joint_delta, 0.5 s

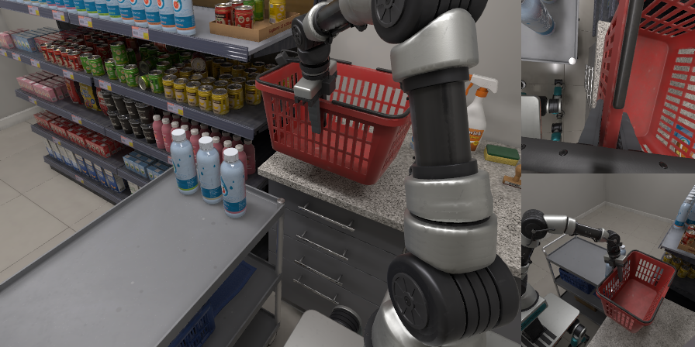R joints 41 24 -1 91 -14 56 -32, 399 -415 236, -2 -27 -96, -5 -96 27, 19. Torso joints 270. Camera 73 344 689, 45 -66 -60, -83 -56 -2

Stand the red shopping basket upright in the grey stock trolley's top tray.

R451382534492497607445481
